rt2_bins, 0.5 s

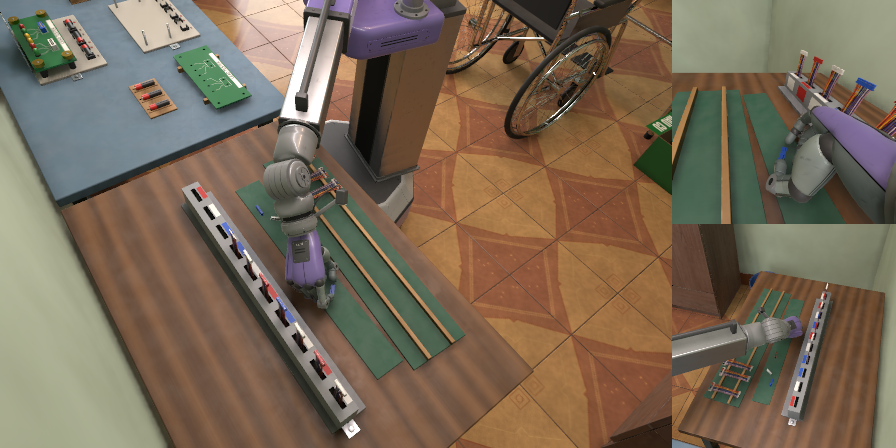R 432 741 808, -38 28 -88, 53 84 4, 11, tips 18 27 104, 18 69 105, 6 36 86, -9 31 78, -18 32 70. Base. Camera 651 1084 1593, -30 -50 -81, -90 43 7

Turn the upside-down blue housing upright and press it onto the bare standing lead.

0 128 128 125 128 128 128 242 128 132 128 128 124 127 128 128 128 128 128 128 128 128 128 128 128 128
